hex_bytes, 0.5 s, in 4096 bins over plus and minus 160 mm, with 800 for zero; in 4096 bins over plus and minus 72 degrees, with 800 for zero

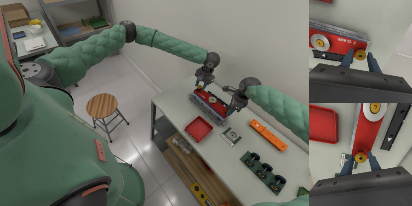R 462 667 444, 0 100 0, 45 0 90, 42. L 326 668 632, 0 100 0, -61 0 79, 42. Base. Camera 788, 3 81 59, 100 -3 0

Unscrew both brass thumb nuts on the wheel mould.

8008027FB804805B249D57F87FB8038087F8B319E9800800800
